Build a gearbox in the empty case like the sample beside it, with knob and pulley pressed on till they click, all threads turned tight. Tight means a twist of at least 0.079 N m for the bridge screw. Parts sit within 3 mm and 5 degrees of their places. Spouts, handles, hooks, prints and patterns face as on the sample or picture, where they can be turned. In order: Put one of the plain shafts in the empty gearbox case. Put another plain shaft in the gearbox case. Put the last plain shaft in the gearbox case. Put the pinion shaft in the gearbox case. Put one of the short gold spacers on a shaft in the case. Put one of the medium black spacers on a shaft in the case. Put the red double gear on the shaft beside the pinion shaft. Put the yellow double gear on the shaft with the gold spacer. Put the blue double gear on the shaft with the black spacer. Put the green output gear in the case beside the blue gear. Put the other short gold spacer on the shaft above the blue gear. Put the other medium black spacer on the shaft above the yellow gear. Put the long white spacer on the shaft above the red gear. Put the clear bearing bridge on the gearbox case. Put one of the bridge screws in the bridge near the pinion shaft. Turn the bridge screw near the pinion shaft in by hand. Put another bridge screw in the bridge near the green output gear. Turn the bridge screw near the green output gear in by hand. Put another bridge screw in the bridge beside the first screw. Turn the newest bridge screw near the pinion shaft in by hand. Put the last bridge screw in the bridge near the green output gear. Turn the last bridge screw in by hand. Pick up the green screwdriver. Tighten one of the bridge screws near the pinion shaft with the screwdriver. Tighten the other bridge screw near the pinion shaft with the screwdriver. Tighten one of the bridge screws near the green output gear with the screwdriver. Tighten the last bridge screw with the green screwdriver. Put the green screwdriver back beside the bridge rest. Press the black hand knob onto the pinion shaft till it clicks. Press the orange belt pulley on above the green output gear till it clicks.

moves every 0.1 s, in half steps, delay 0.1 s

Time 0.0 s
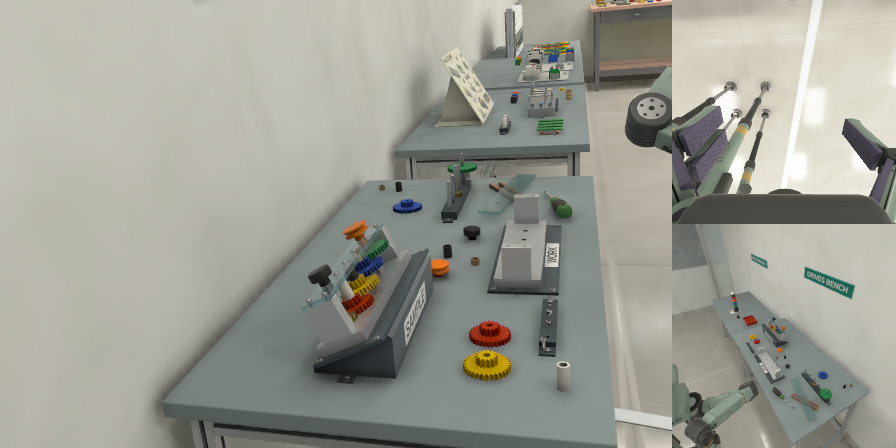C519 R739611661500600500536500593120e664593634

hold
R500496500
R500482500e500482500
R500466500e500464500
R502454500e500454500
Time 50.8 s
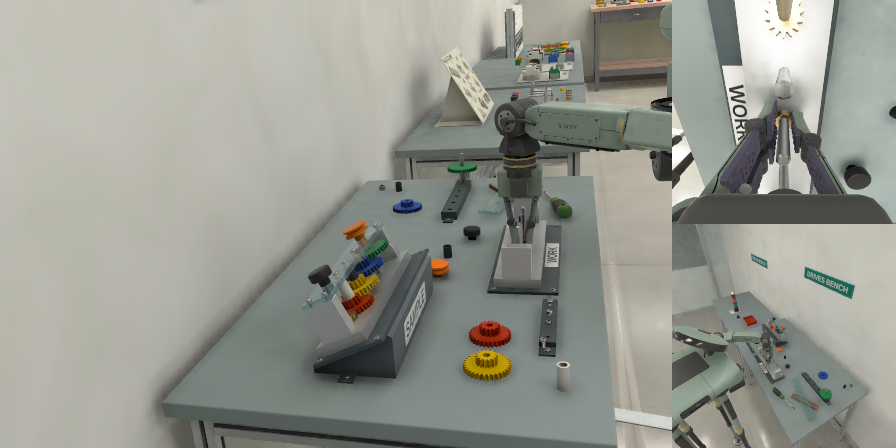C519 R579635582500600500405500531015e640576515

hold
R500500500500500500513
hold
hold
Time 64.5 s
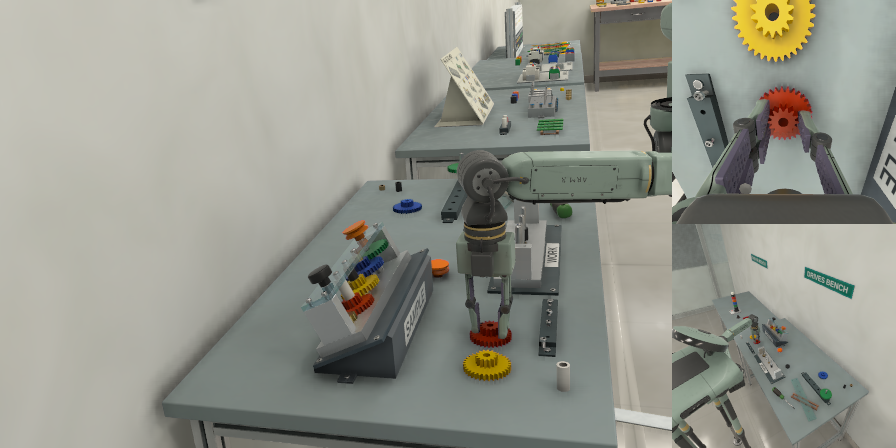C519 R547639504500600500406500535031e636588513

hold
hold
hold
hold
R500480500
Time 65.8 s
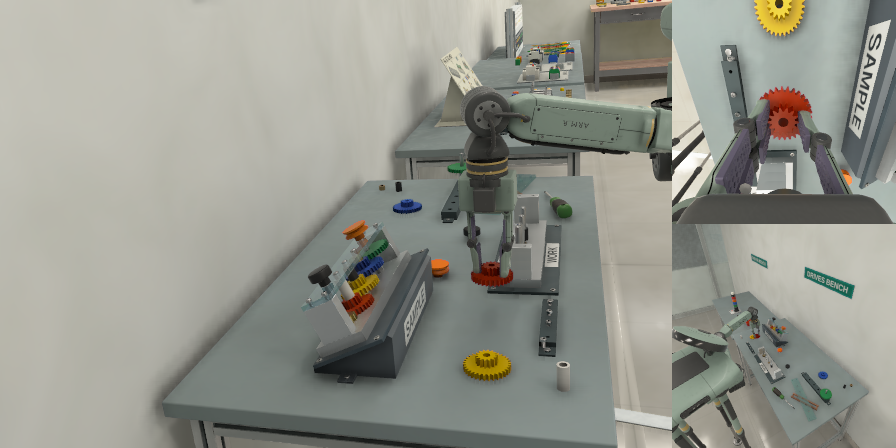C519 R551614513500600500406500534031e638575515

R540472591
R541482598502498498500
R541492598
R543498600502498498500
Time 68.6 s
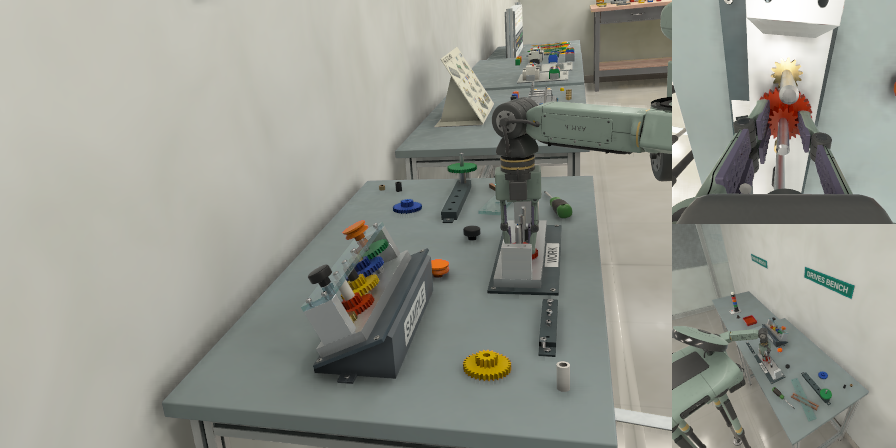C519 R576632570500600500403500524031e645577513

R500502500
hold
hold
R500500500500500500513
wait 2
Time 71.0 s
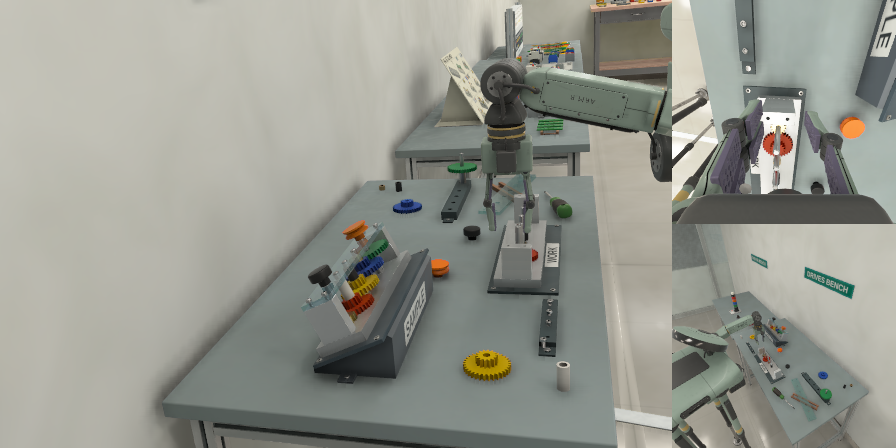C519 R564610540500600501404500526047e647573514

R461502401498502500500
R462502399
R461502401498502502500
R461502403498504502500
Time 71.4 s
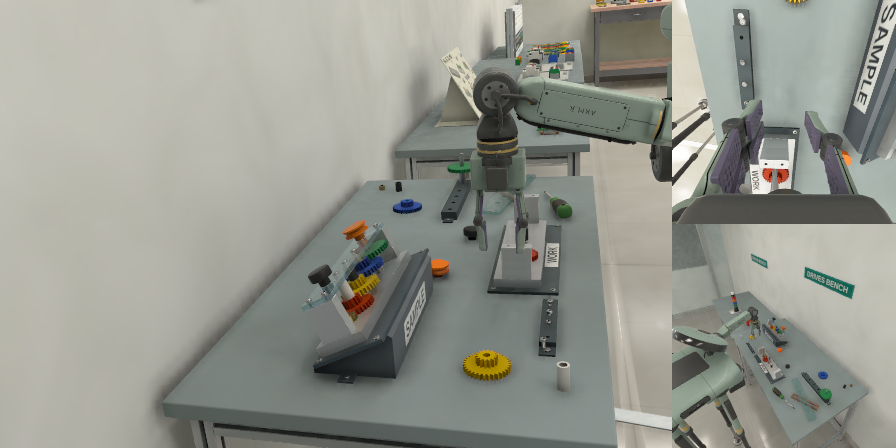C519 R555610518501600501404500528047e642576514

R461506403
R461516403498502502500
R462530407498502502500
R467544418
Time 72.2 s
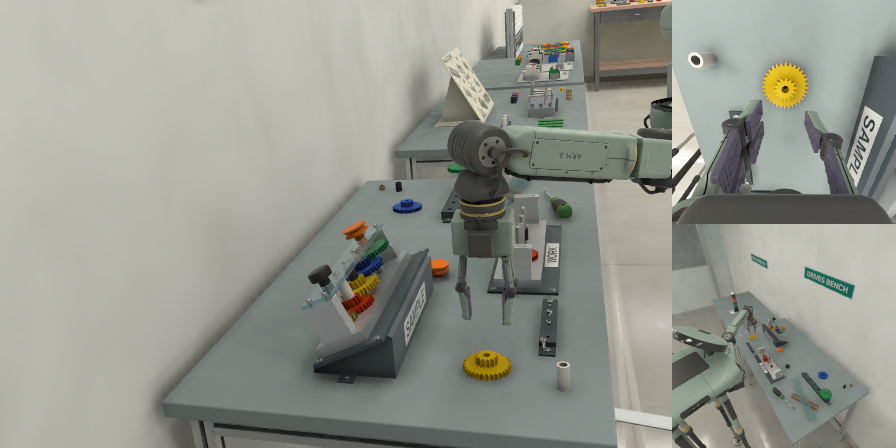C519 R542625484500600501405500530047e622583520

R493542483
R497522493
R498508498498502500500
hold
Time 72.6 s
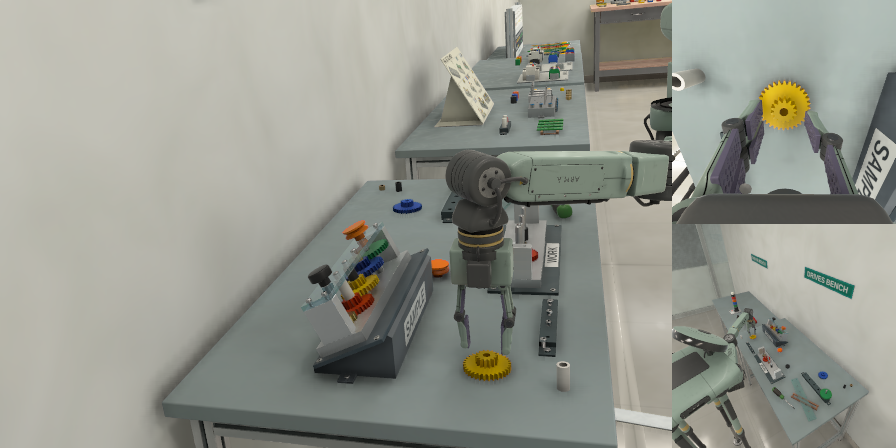C519 R541633481500600500405500530047e620588521

hold
R500512500500490500500
R500524500500480500500
R500532500500478500500
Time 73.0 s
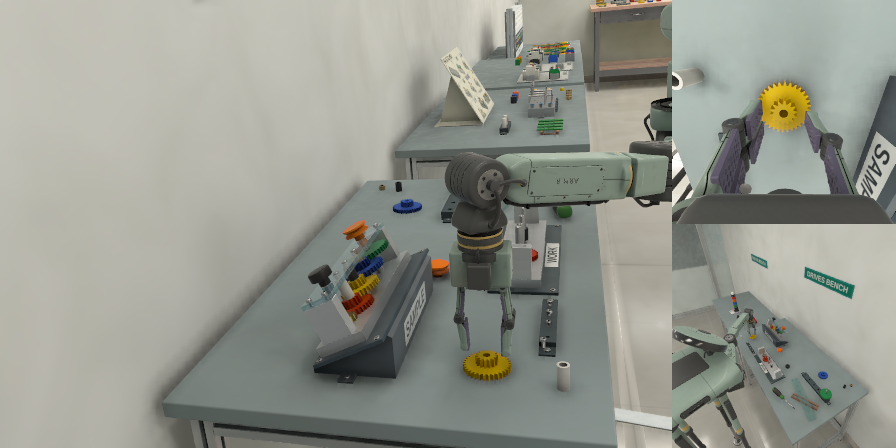C519 R541634481500600500403500526047e620588521

R500528500500480500500
R502516500500488500500
hold
hold
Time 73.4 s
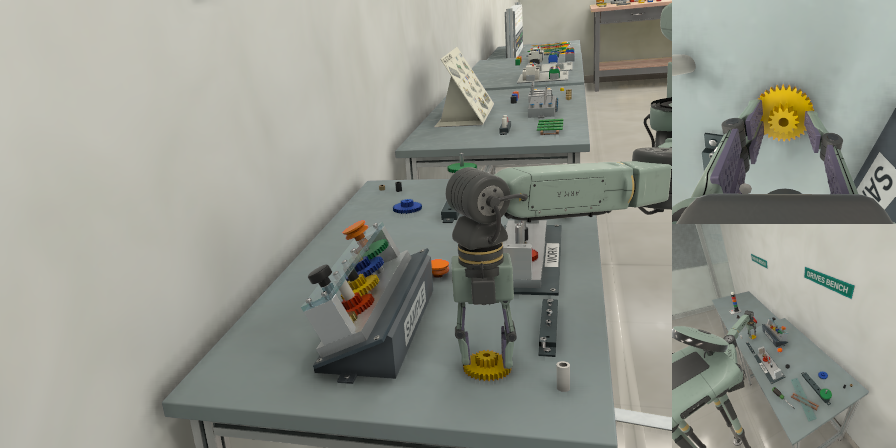C519 R541639481500600500401500515047e621591519

hold
R500500500500500500477
hold
hold
hold
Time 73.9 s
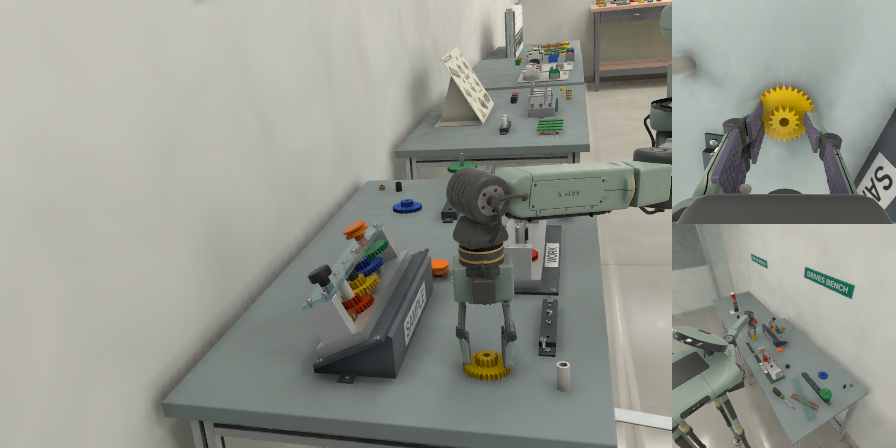C519 R541639481500600500401500514043e621591519

hold
hold
hold
hold
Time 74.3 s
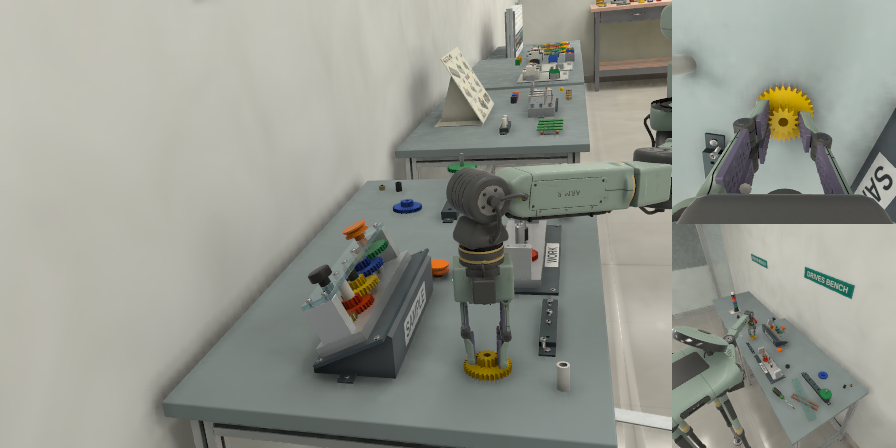C519 R541639481500600500401500515031e621591519

R500500500500500500490
hold
hold
hold
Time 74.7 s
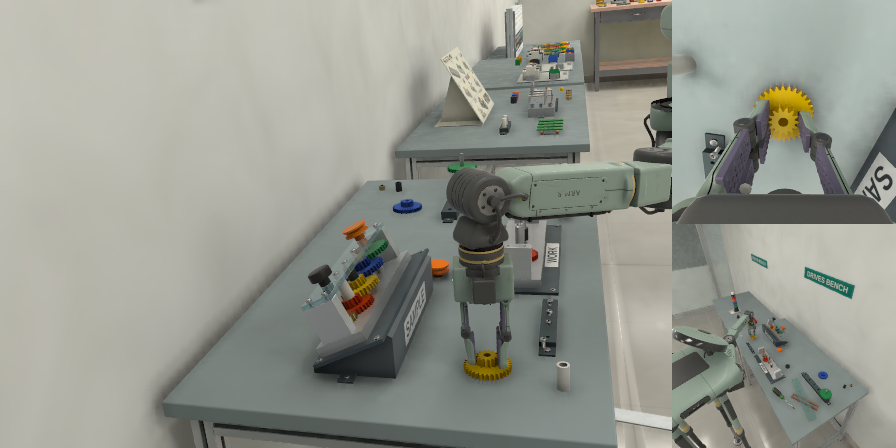C519 R541639481500600500401500515031e621591519

hold
R500482502
R501460504
R504436513500502500500
R507422519
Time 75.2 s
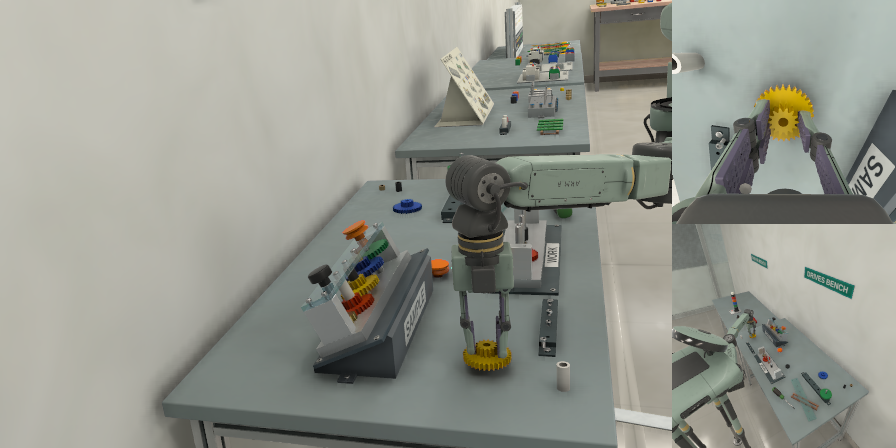C519 R541633481500600500401500515031e621588520

R512416528500502500500
R515420535500504500500
R518432550
R524446565502504500500
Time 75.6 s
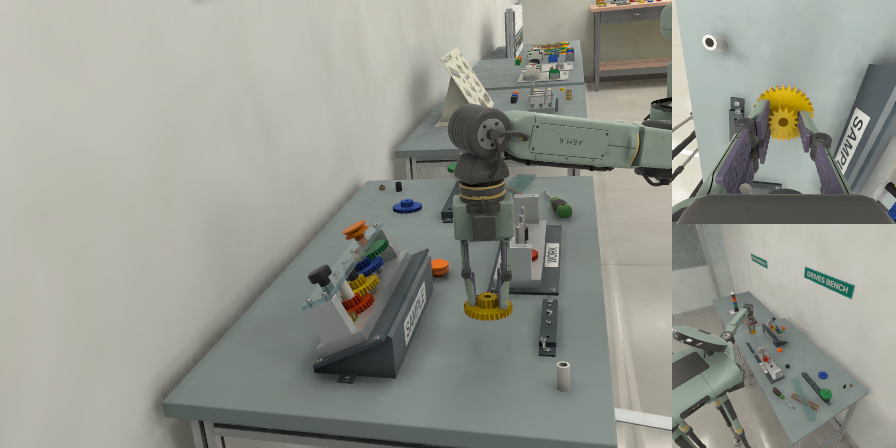C519 R544616488500600499401500517031e624580520

R530462580502504500500
R534474591502504498500
R537484597502506498500
R538492603
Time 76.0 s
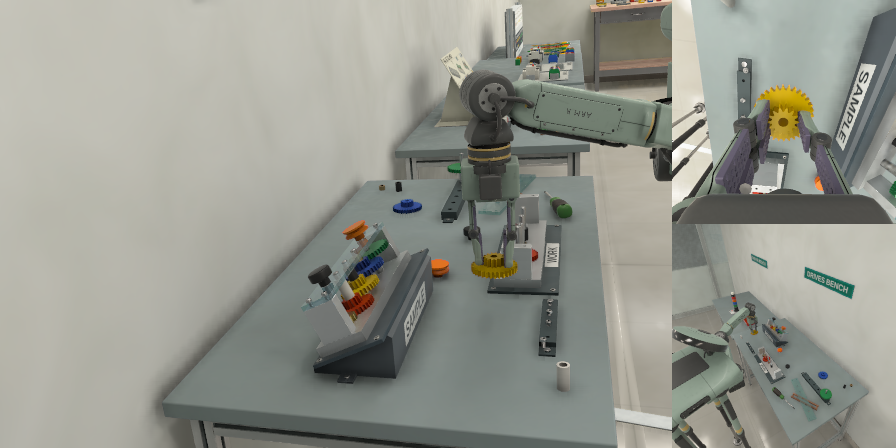C519 R550608506500600499402500520031e635575517

R540498604502504498500
R540500604502504498500
R538500603502504498500
R538500605502504498500
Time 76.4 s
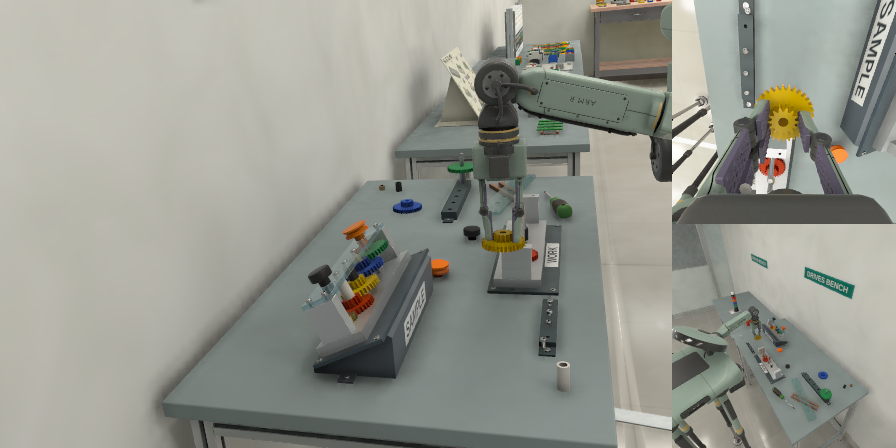C519 R559607528500600499403500523031e643574515

R538500603502504500500
R540502606502504500500
R539500601502504498500
R538500605502504498500
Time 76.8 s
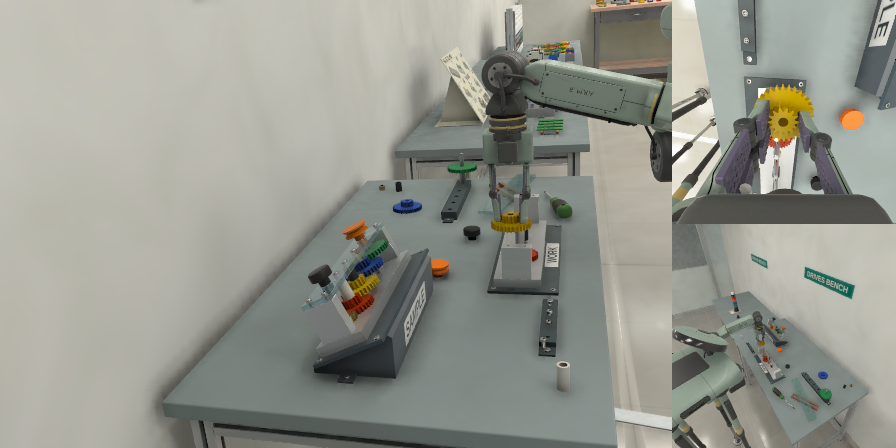C519 R568607550500600499403500526031e647572514

R536500603502504498500
R537500601502504500500
R535506599502504500500e484478514
R532512588502504498500
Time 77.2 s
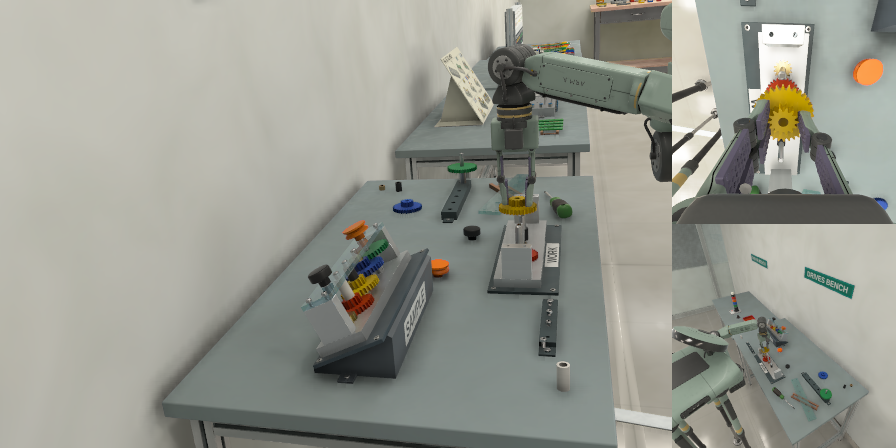C519 R576608572500600499404500529031e644568517

R520524554
R506532523
R499522504
hold
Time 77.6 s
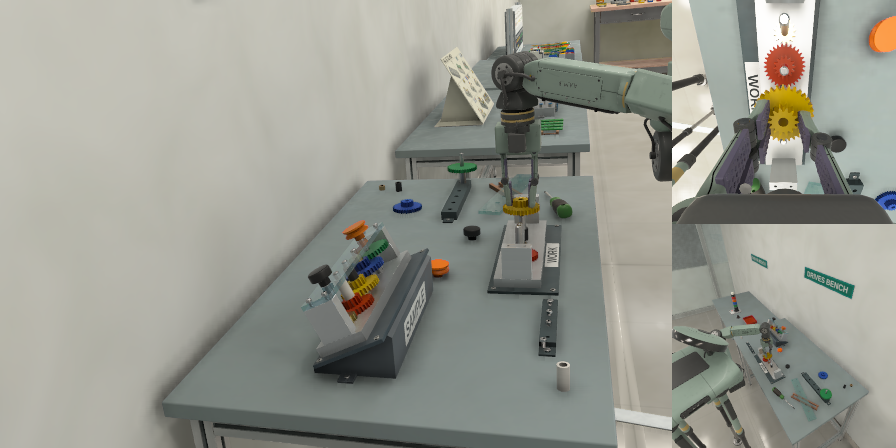C519 R579613582501600499405501530031e641566518

R500500500
hold
hold
R500506500500506500500
R500512500500510500500
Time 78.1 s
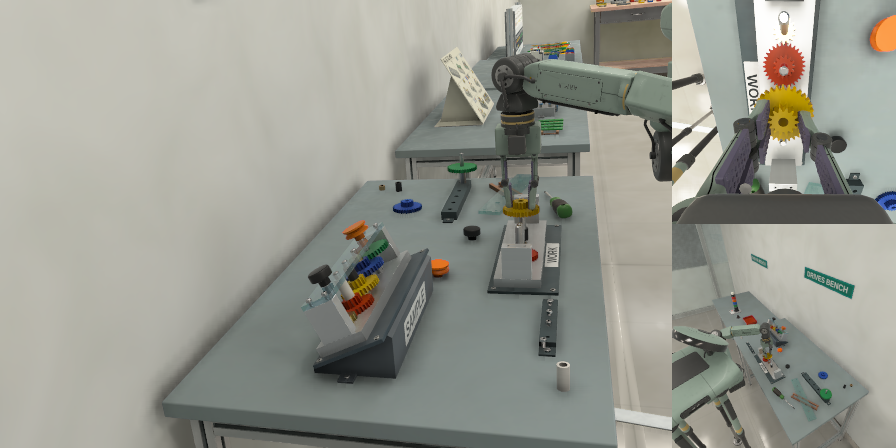C519 R579613582501600500405501531031e641567518

R500516500
R500518500
R500526500500502500500
R500534500
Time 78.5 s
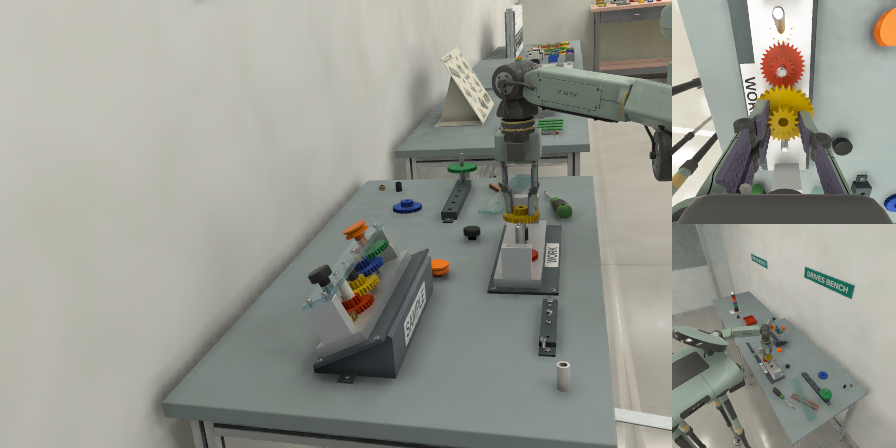C519 R579617582501600500406501535031e640569517

R500540500
R502542500
R500534500
R500526500
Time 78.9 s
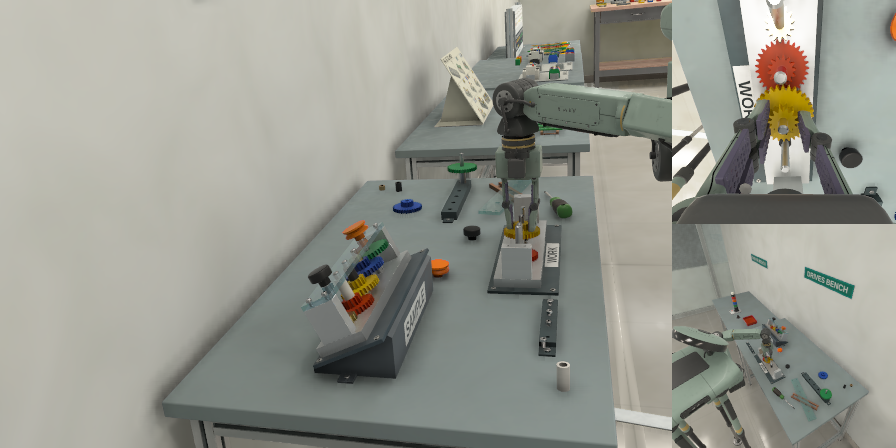C519 R579626582501600500406501535031e640573516

R500518500
R500514500
R500506500
R500502500
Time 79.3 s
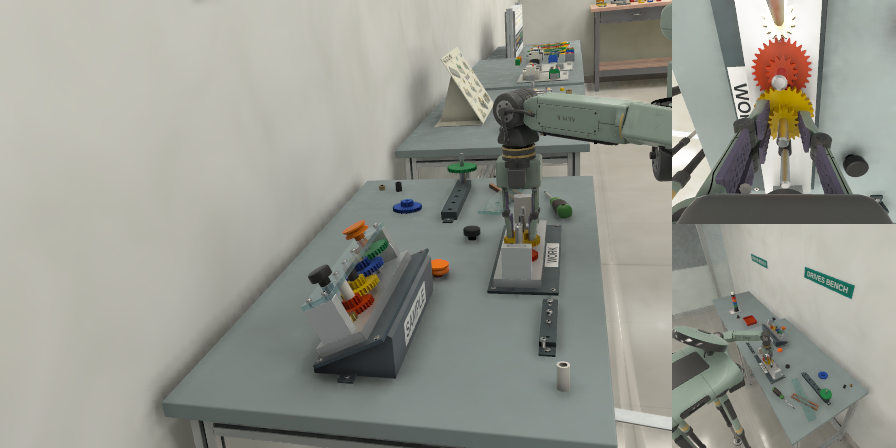C519 R579630582501600500406501535031e639575515

hold
hold
R500500500500500500513
hold
hold
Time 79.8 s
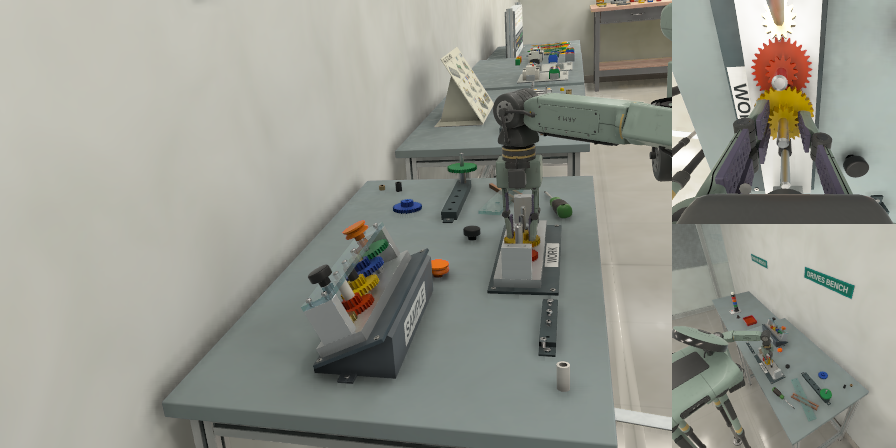C519 R579630582501600500406501535033e639575515

hold
hold
hold
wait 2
R500480500
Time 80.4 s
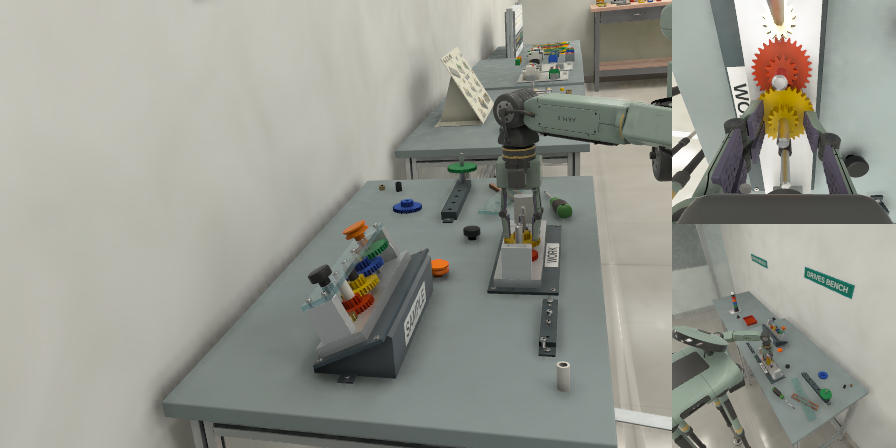C519 R579630582500600500406501535044e639575515

R500456500
R500434502
R494426509
R480444539500498500500e467460529
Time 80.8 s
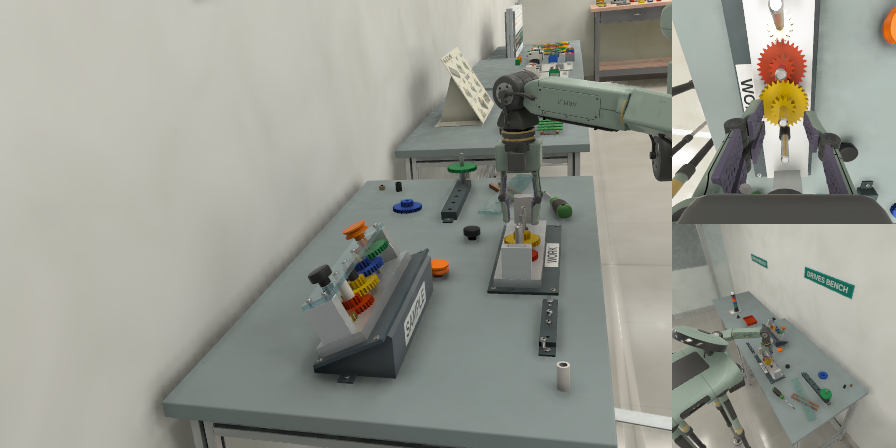C519 R579619582500600500406500535044e640572516

R464472575e432464544
R455492594e401494551
R452500600e398506555
R451502602500498502500e402500567
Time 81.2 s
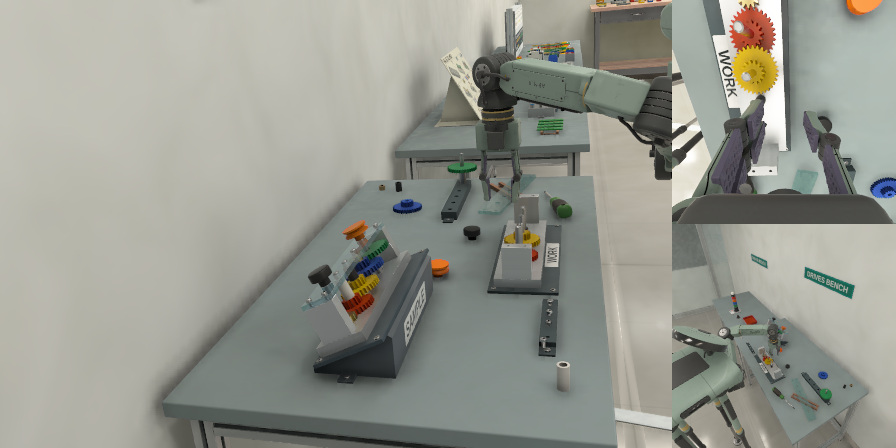C519 R571613599501600500406501535044e626566525

R451500602e406512570
R452500600502498502500e411516575
R449502601502498500500
R452500600
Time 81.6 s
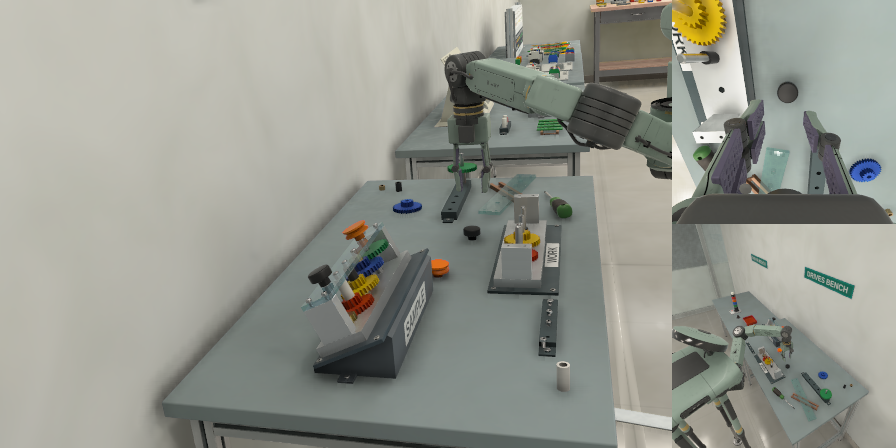C519 R561613621501600500406501533044e605568541

R451500602
R450500599502498502500
R450500599
R449500603
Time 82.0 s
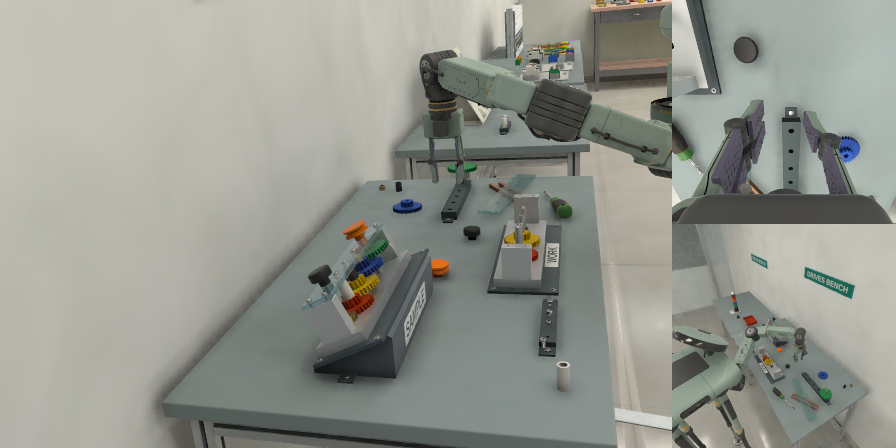C519 R550613643501600500405501532044e592567561

R452502600
R452506600502498502500
R450512595
R453528590
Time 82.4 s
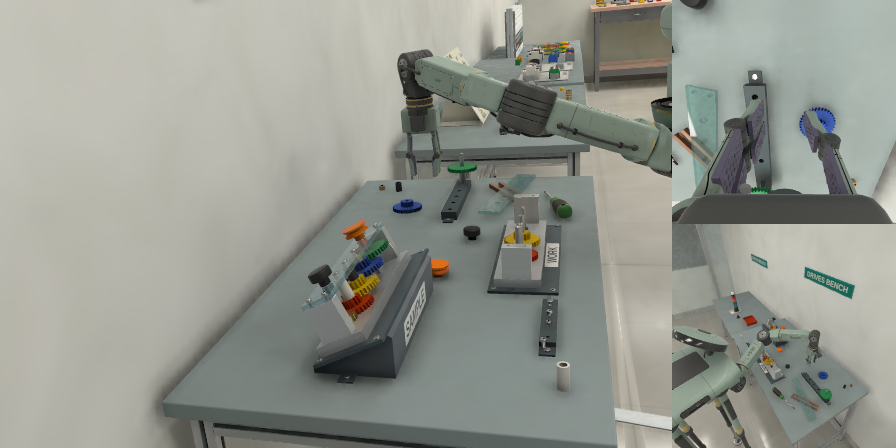C519 R540614665501600500405501531044e584569584

R459546579500498502500
R466562563
R474568549
R483560530
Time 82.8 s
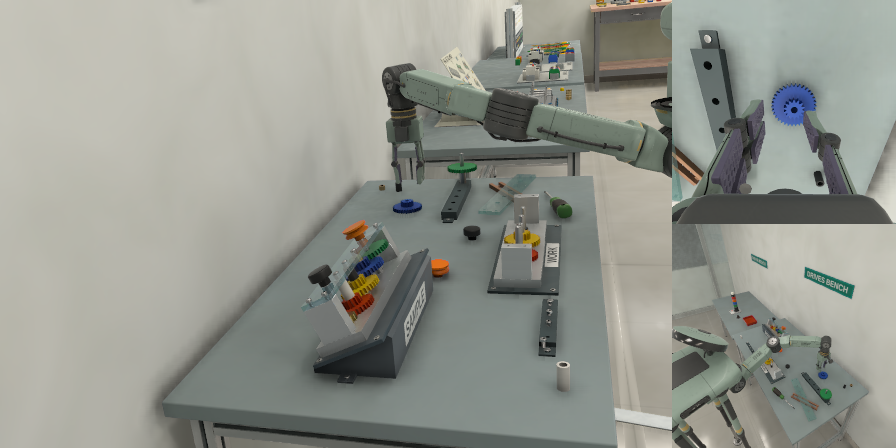C519 R532625681501600499405502530044e581575605

R490546515
R493524505
hold
hold
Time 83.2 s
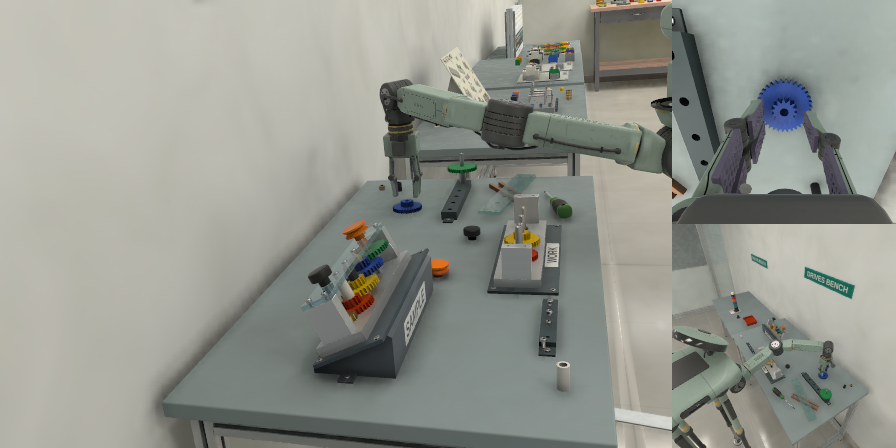C519 R530633684501600500405501530044e580581610

hold
hold
R500512500500510502500
R500526500500518502500
R500532498500522500500
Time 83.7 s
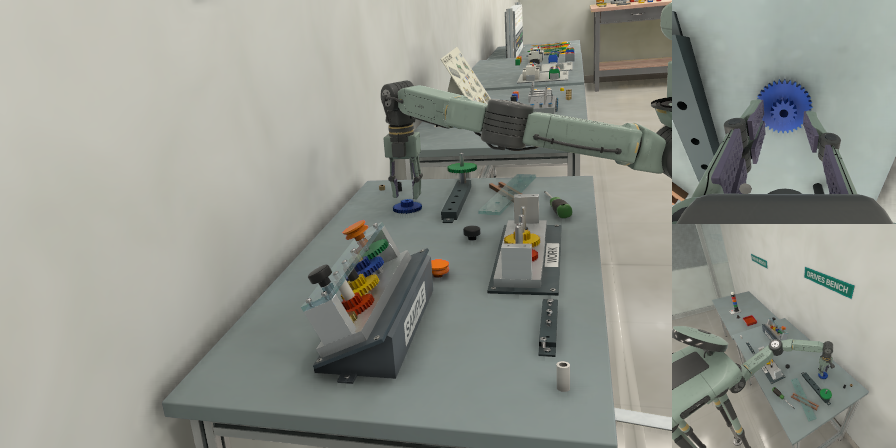C519 R530634684500600500406500535044e580581609

R500528498500520498500
R500516500500510500500
R500504500500504500500
hold
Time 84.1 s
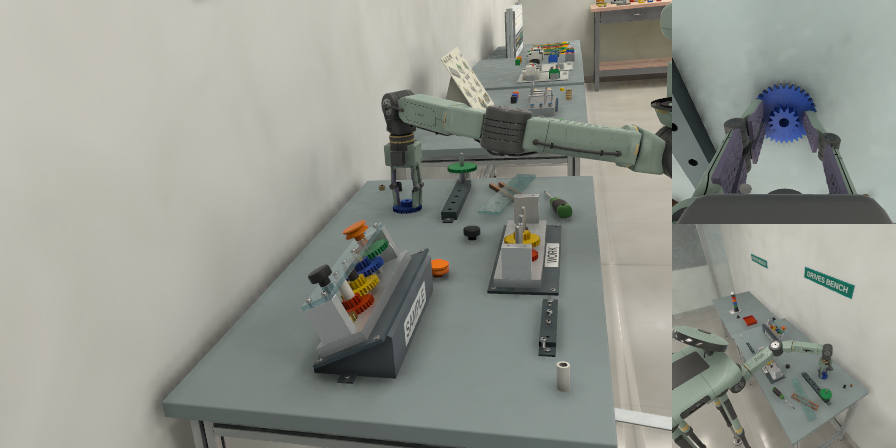C519 R530639684500600500411500545044e579584608

hold
R500500500500500500480
hold
hold
hold
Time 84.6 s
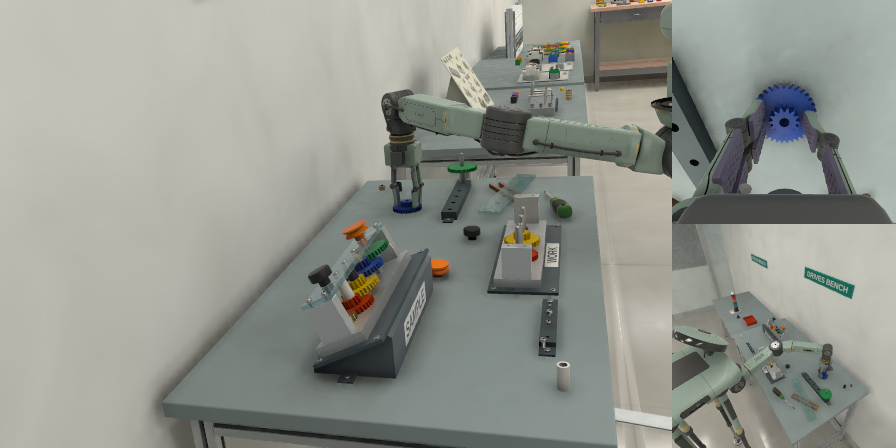C519 R530639684500600500411500545040e579584608

hold
hold
hold
R500500500500500500490
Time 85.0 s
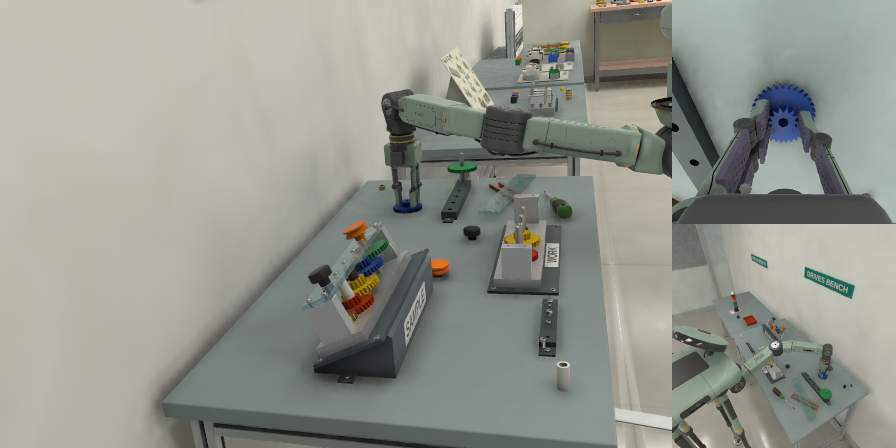C519 R530639684500600500411500545031e579584608

hold
hold
hold
hold
R500482500
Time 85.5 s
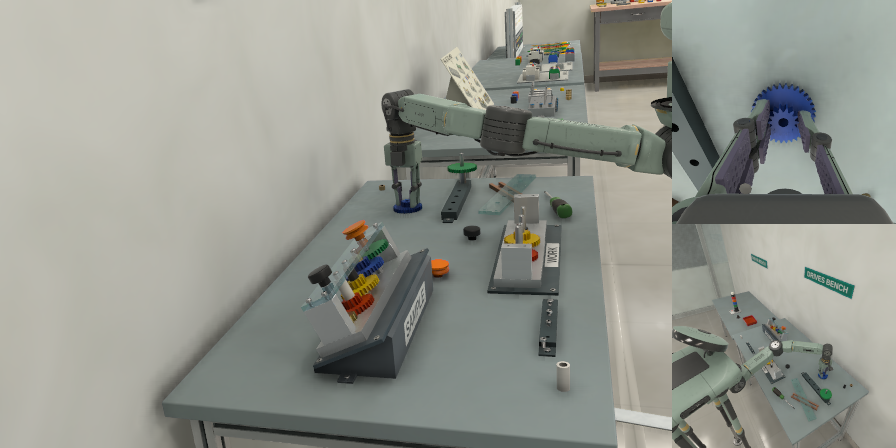C519 R530639684500600500411500545031e579584608

R500462498500498500500
R506440489
R511426482500498500500
R514422474500496500500
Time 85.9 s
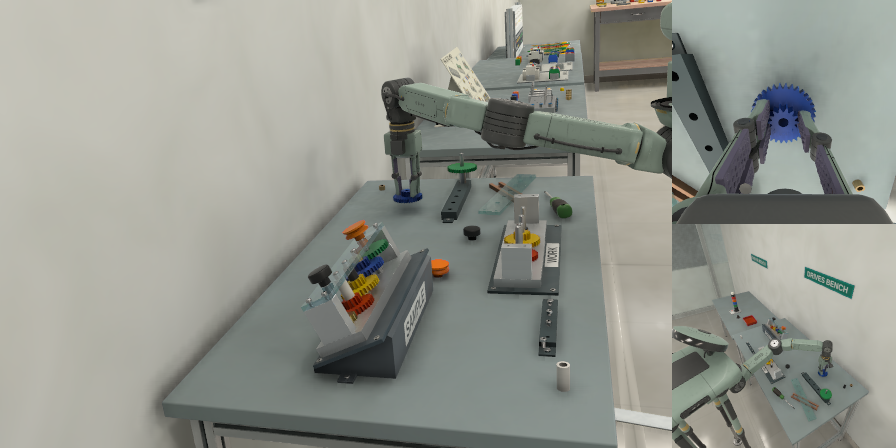C519 R531629682500600500410500545031e580580608

R519426471
R525436457500498500500
R533450445500496498500
R542462428500496498500
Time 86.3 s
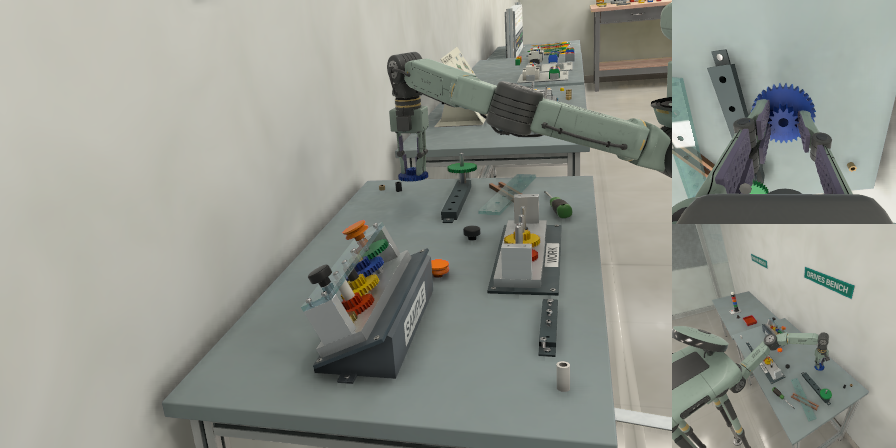C519 R536614674499600500409499542031e582572600

R549474419500496498500
R552484413498494498500
R552492413
R553498411498496498500
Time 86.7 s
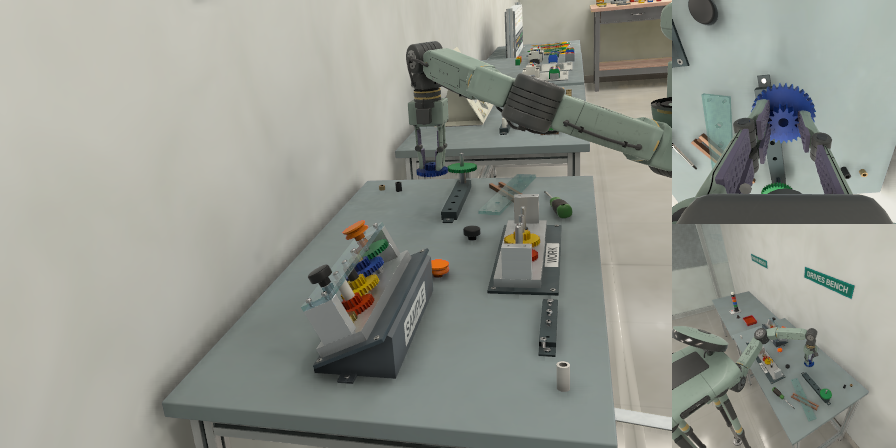C519 R546609657499600500408499539031e586566580

R553500407500496498500
R553500409500496498500
R553502411498496498500
R555502410498496498500
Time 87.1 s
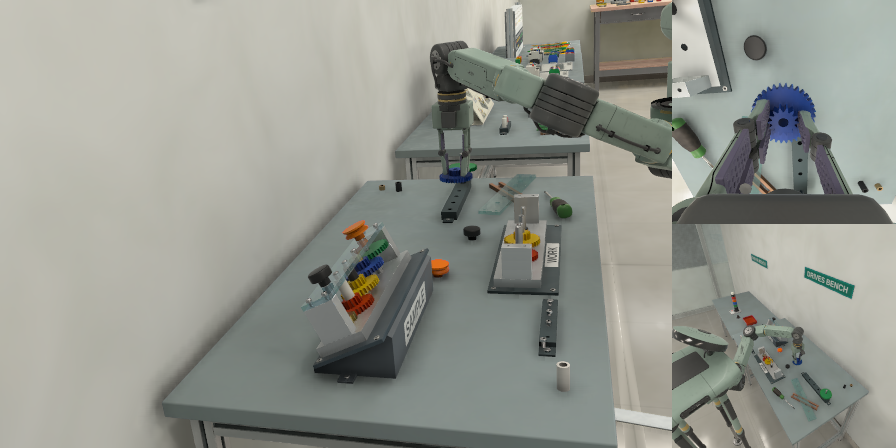C519 R558609637499600500407499536031e594565559

R553500411500496498500e560502416
R553500409500496498500e568502418
R553500411500496498500e567510424
R553500409498496498500
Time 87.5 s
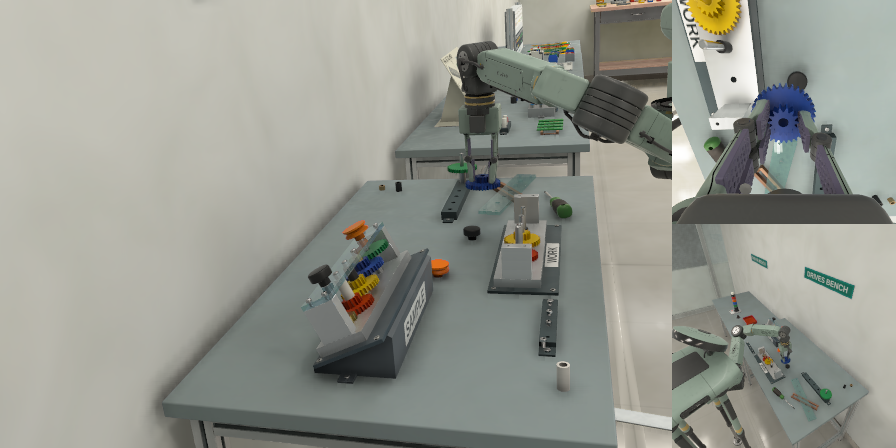C519 R569609618499600500406499534031e607565540

R553500409498496498500
R550502415
R544506426500498498500
R530516450500498498500
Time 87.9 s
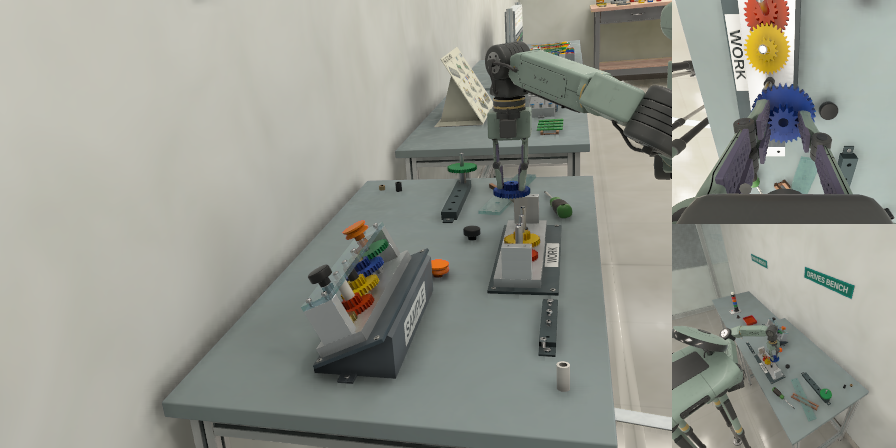C519 R581609599499600500405499531031e623569525

R514526478
R503520494
R498508500
hold
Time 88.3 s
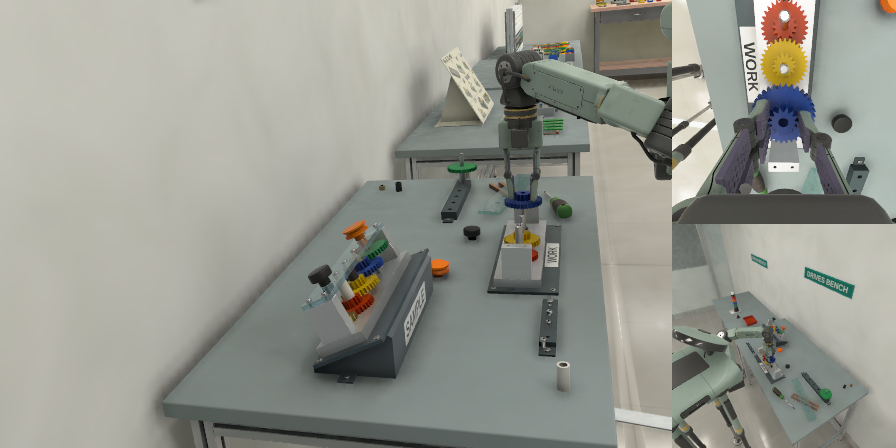C519 R583613594500600500405500531031e630574520

hold
R500506500500510500500
R500512500500518500500
R500516502500512500500
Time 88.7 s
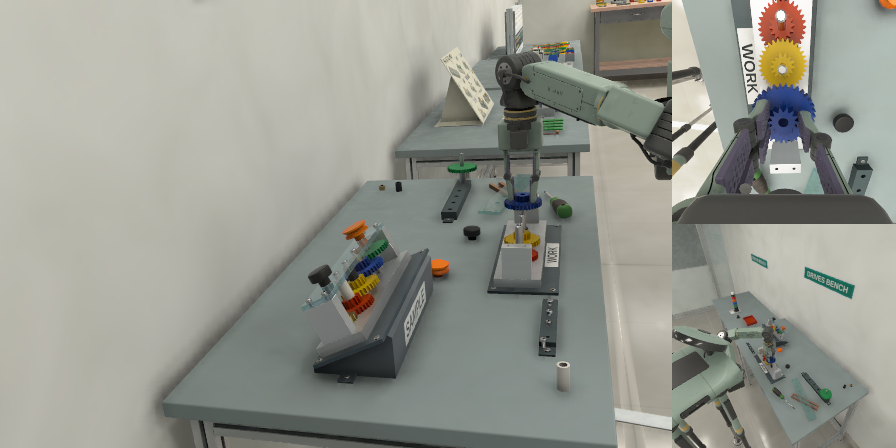C519 R583614594500600500406500535031e629574519

R500518502500504500500
R500528500
R500538498
R500538500
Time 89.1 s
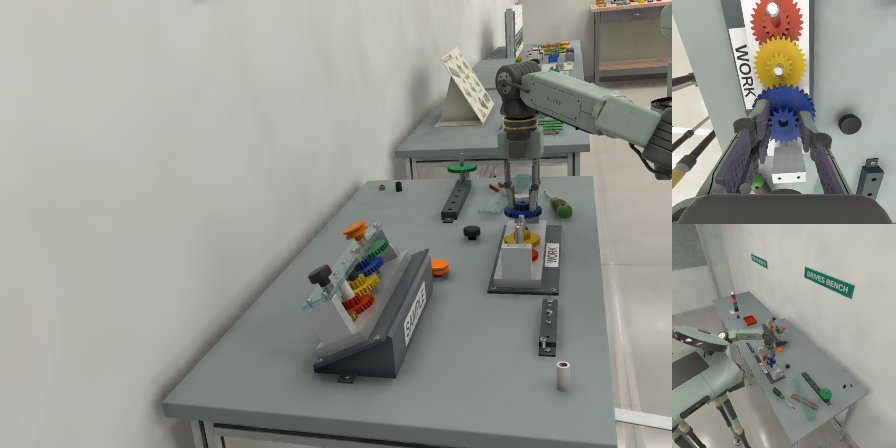C519 R583620594500600500408500539031e628577519

R500530500
R500522500
R500518500
R500510500
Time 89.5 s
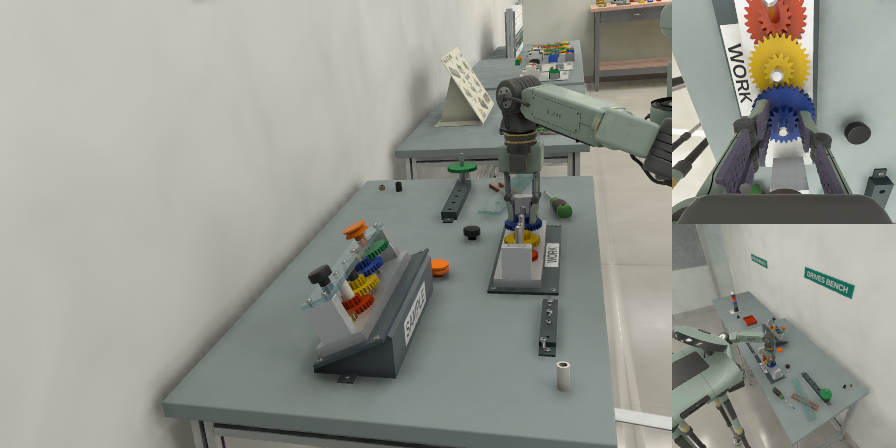C519 R583626594500600500408500539031e628581518

hold
hold
R500500500500500500513
hold
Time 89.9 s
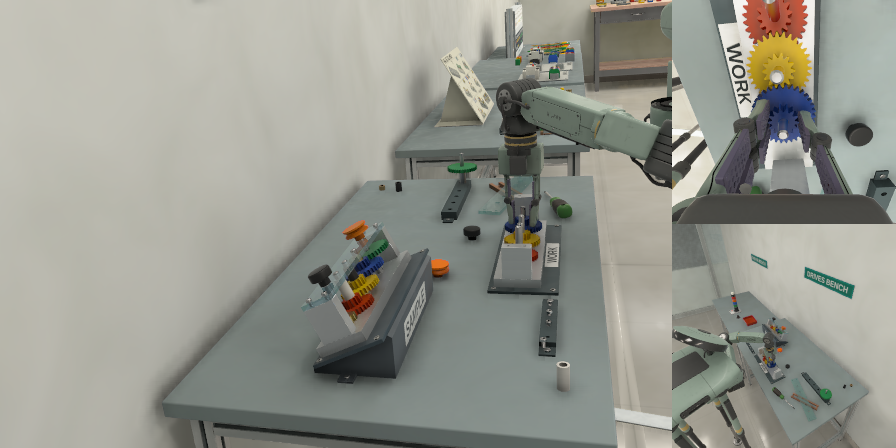C519 R583627594500600500408500539031e628582518

hold
hold
hold
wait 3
R500480500500500500478
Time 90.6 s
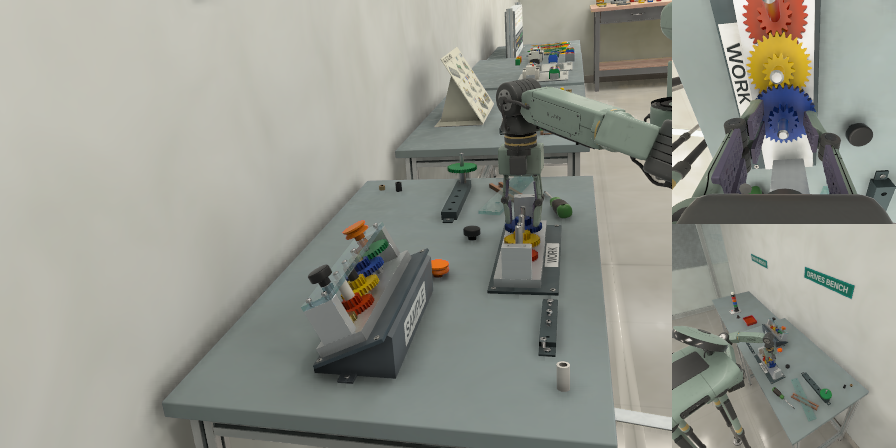C519 R583627594500600500408500539044e628582518

R500458500
R499436504
R497428516
R495440546
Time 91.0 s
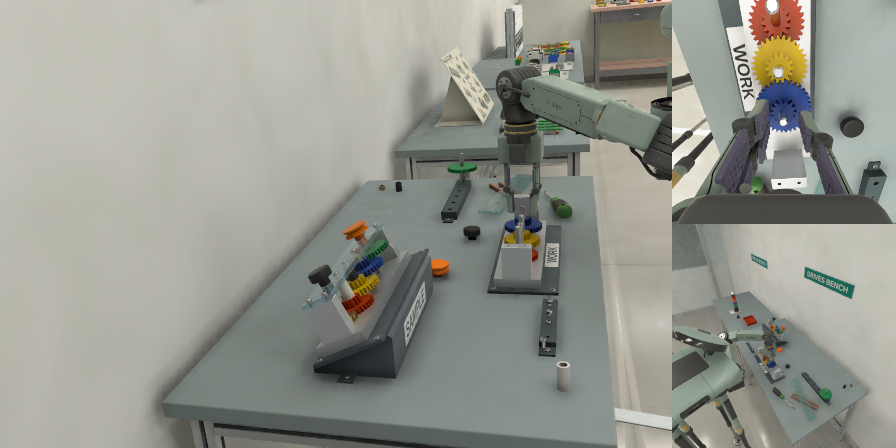C519 R583619595500600500408500539029e628578519

R494466576500498500500
R491486596e442452562
R490496604500498500500
R489500606e423482575
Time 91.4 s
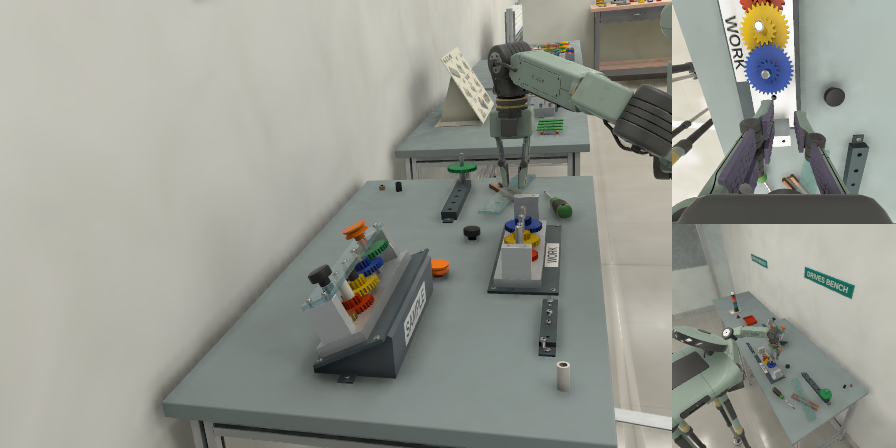C519 R582610609500600500407500538022e618568529

R489500608502496500500e416502580
R489502608e428498584
R491502608e433502591
R491500608500498502500e434510595
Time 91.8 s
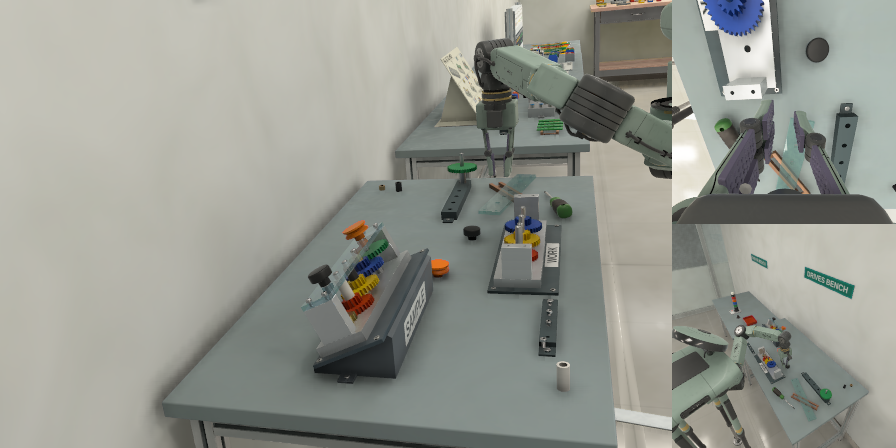C519 R579609633501600500407501536022e602565547

R489500610e444504598
R489502610502498500500
R489502608502496500500
R489500606
